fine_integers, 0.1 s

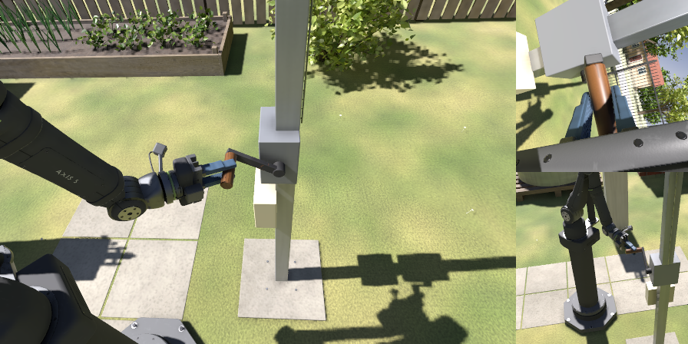R 78 512 962, 25 95 -17, 14 14 98, 27. Camera 467 276 1462, -51 42 -75, 67 74 -4
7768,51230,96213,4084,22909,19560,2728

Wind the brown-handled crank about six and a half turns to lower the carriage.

10855,54336,100394,3946,22733,19679,0
